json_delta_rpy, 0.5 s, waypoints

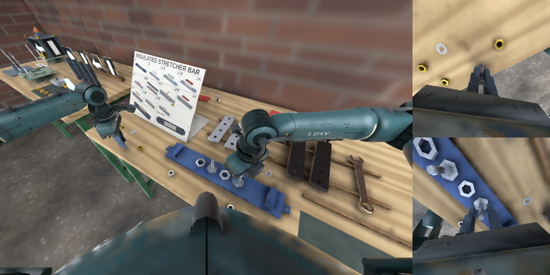R 325 -107 53, 1 0 -100, 52 -85 1, 26. L 488 345 40, 0 1 -100, -96 -27 0, 10. Base. Head 0 46. Camera 110 0 453, 70 0 -72, 0 -100 0

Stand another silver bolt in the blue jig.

{"right": {"position": {"x": 7.1, "y": -12.2, "z": 71.8}, "rotation": {"roll": 0.1, "pitch": -0.1, "yaw": -5.5}, "grip": 0.33}, "left": {"position": {"x": -15.9, "y": -60.5, "z": 58.6}, "rotation": {"roll": -0.2, "pitch": 0.1, "yaw": -5.2}, "grip": 0.00}, "base": {"forward": 0.1, "left": 0.3, "turn_left": 0.0}}
